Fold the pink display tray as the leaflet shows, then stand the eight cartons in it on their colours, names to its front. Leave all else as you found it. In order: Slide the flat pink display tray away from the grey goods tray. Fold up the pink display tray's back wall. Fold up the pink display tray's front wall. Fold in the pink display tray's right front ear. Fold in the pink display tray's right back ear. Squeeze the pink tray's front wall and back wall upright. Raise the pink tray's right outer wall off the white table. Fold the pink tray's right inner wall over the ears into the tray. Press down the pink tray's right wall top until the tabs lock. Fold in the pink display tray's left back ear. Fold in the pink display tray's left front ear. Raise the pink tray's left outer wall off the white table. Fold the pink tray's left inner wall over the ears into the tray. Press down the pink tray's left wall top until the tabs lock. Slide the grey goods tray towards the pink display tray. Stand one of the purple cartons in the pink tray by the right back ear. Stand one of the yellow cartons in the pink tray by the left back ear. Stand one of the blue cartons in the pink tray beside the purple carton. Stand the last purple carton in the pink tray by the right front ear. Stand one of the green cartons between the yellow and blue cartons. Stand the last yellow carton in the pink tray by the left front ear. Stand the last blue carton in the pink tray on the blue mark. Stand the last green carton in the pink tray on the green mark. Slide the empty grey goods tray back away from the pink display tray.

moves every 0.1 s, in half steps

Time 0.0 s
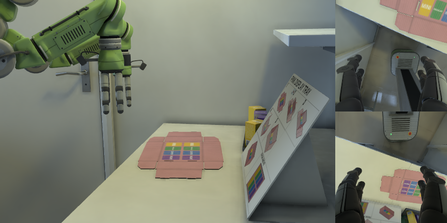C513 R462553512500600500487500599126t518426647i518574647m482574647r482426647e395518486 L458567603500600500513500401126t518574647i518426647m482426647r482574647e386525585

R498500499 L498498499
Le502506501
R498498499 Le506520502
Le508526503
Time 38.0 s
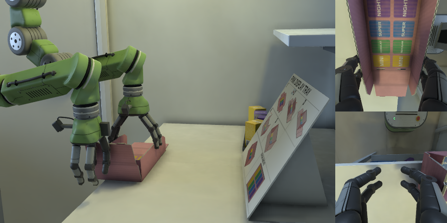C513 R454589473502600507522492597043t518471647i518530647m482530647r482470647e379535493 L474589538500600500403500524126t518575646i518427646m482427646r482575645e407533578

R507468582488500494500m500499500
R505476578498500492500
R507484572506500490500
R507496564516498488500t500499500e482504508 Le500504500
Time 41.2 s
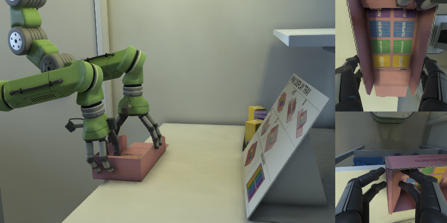C513 R457594502516598511520486597033t518480645i518529646m482524645r482482645e371540499 L474589538500600499403500524126t519576645i518427646m482427646r482576645e407533578

hold
hold
R496506492498502502500 L500500502502500500500
R494510486496502504500 L500502502
R494508488
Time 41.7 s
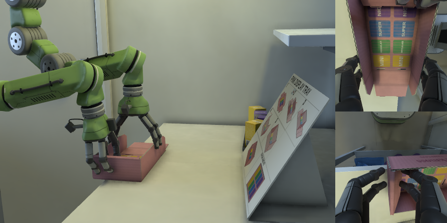C513 R457594501515598509520488597034t518480645i518530646m482526645r482482644e371540499 L474589538500600500403500524126t519576645i518427646m482427646r482576645e408533578

R496504492 Lt500473507
R496502494
R496502494
Rm500493499
Lt500472507
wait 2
R496508494
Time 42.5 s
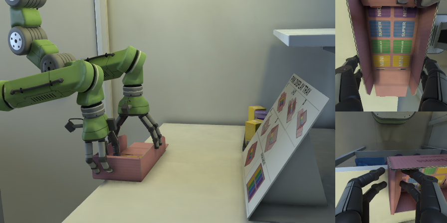C513 R457594501514599509520488597035t518480645i518530646m482527646r482482644e371540499 L474589538500600499403500524126t519576645i518427646m482427646r482576645e408533578

R496514494
R496518494
R496520496i500497499m500493499r500501500
R496516496t500502500i500496499m500491499r500503499
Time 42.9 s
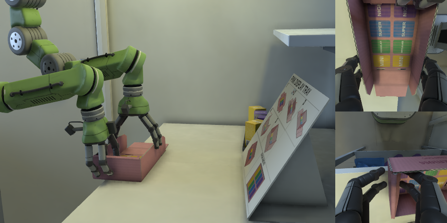C513 R457596501515598509520488597033t518480645i518529645m482526645r482482644e371540499 L474589538500600499403500524126t518576645i518427646m482427646r482576645e408533578

Ri500494499m500490498r500504499
Rt500503499i500494499m500489498r500505499
Rt500503499i500493499m500489498r500505499
R498506494t500508498i500489497m500484496r500509497
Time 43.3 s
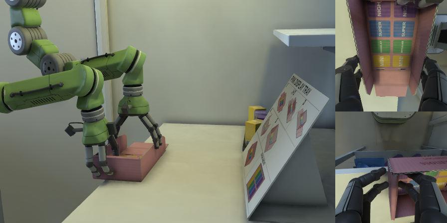C513 R457597501515598509520488597027t518483644i518525645m482522645r482487643e371540499 L474589538500600499403500524126t519576645i518427646m482427646r482576645e408533578

R498502494t500508498i500488497m500483496r500509497
R498494494t500507498i500489497m500484495r500510497 Lt500471507
R498488496t500505499i500490498m500485495r500510497
R498484496t500504499i500492498m500485495r500511496
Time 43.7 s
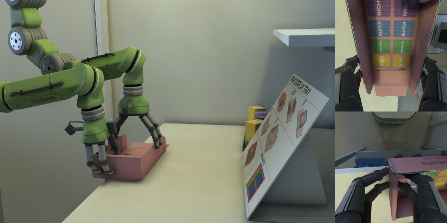C513 R457596500514599509521488597011t518490643i518517644m482516644r482490643e371540499 L474589538500600499403500524126t518576645i518427646m482427646r482576645e408533578

R498486498t500505498i500492497m500485494r500511495
R498490500t500505498i500492497m500485494r500512495
Rt500506497i500492496m500485493r500513493
Rt500506497i500492497m500485493r500514493 L498506502504498500500
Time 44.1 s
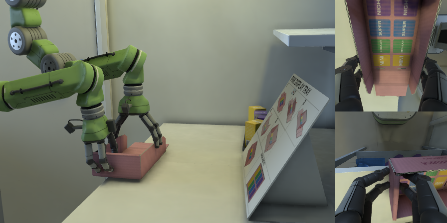C513 R457595500514599509521489597006t518491642i518513642m482512644r482492643e371540499 L474589538500600499403500525126t518576645i518427645m482427646r482576645e408533579

R500498500t500507496i500492496m500485492r500515492
R500502500i500491497m500484492r500516492
R498508500t500508496i500490496m500483491r500517491
R498512502m500482490r500518490
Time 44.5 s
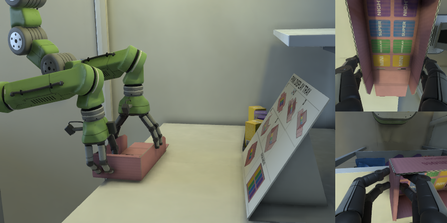C513 R457596500514599509521488597005t518492642i518513642m482512644r482492642e371540499 L474589538500600499403500524126t518576645i518426646m482427646r482576645e408533578

R498510502t500508496i500488495m500480490r500518490
Rt500509495i500487494m500479489r500519489 Lt500471507
R498502500t500510495i500486494m500478488r500520488
Rt500509495i500487494m500479489r500520489
Rt500510494i500485493m500477487r500521487 L498502502
Rt500506497i500491497m500487494r500512494 Lt500477507i500539507m500539507r500458507
R498502500t500501500i500499500m500498500r500501500 Lt500484506i500532506m500531506r500466507
Rt500499500i500501500m500501500r500499500 Lt500494502i500522504m500522504r500474505
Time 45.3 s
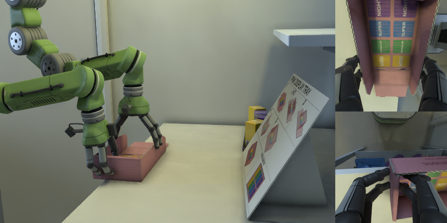C513 R457597500514599509521488597005t518492642i518513642m482513644r482492642e371541499 L474589538500600500403500524126t518576646i518426645m482426646r482576645e408533578

Rt500498500i500501500m500501500r500499500 L498502502t500497501i500519504m500518504r500478504
R498500500t500498500i500502500m500501500r500498500 Lt500499500i500516503m500515503r500480504
R498498500t500497500i500502500m500501500r500498500 Lt500501498i500512502m500511502r500483503
R498494500t500489502i500510502m500509501r500487502 Lt500503497i500509501m500508501r500485503
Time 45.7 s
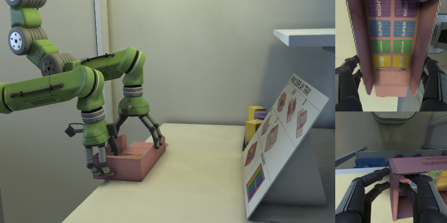C513 R457597500514599509521488597011t518490642i518517643m482516644r482490642e371541499 L474589538500600500403500524126t518579644i518427644m482427645r482577643e407533578

R498490500t500481504i500520503m500518502r500480504 Lt500504496i500505501m500504500r500488503
R500482500t500477504i500529503m500526501r500476504 Lt500505496i500502501m500501500r500490503
R506470498502502506500t500483502i500526501m500524500r500482502 Lt500507496i500499500m500498499r500492503
R512456494500502510500t500490501i500512501m500519499 Lt500506497i500497499m500496499r500495502
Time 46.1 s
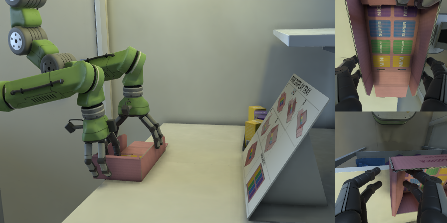C513 R457594500512599509521488597060t518467646i518543646m482540646r482467646e373539499 L474589539500600500403500524126t518584639i518424643m482425643r482576642e408533578

R518446490498500510500i500499500m500506500r500495500 Li500495498m500494498r500498501
R518446484496500510500i500494500m500495500 Lt500502499i500494498m500493497r500502500
R516454472492500510500t500499500i500494500m500491501 Li500494497m500492496r500505498
R513470464488500510500 Li500494497m500493496r500507497
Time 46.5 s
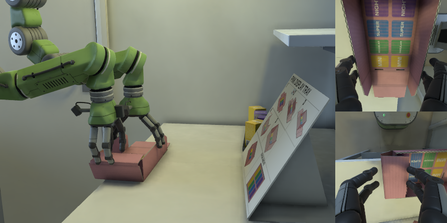C513 R461583496505600506522493597063t518463647i518542646m482542646r482463646e382534498 L474590539500600501403500524126t518589637i518417640m482417640r482578642e408533578

R509488462488500510500i500499500 Li500495497m500494497r500507497
R505498470490502508500m500498500 Li500496498r500506497
R502500484 Li500497498r500505497
R498500496498500500500 Li500498499r500504498
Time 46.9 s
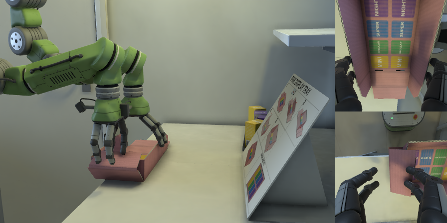C513 R463582489499600500523500597063t518462646i518541646m482538646r482463646e387531497 L474589539500600501403500524126t518589637i518411637m482411637r482587638e408533578

hold
Lr500502499
Li500501501
Lr500499500
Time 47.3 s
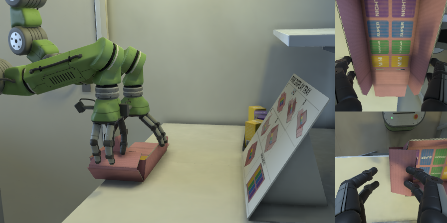C513 R462582489500600500523500597063t518462646i518541646m482538646r482463646e386531497 L474589539500600500403500524126t518589637i518410636m482411637r482590636e408533578

L496498500
Lr500499501
L496498502i500502501m500501501r500499501
hold
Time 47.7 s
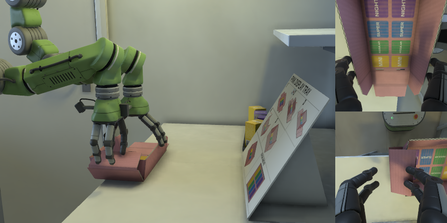C513 R462582489500600500523500597062t518462646i518541646m482538646r482463646e386531497 L473589539500600500403500524126t518589637i518410636m482410637r482590636e407533578

Ri500501501
Rt500501500i500499500m500498500r500501500 Lt500499501m500503502
R498484496t500504500i500495500m500496500r500503500 Lt500493505m500508505
R496468488i500495500 Lt500488508m500502501
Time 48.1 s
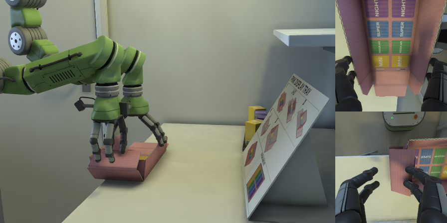C513 R462579488500600500523500597058t518464647i518538646m482536646r482464646e387531496 L473589539500600500403500524126t518587639i518411637m482412638r482590637e407533578

R490458470502500500500i500495500 Lt500497501i500506503m500505503r500494503
R481460448508498498500t500502500m500497500r500503500 Lt500496501i500512506m500512505r500488506
R475474428512498498500t500506499i500492499m500491499r500509499 L498500500t500495501i500518508m500520508r500483508
R471494418516498498500t500499500i500498500m500499500r500501500 Lt500493503m500518507
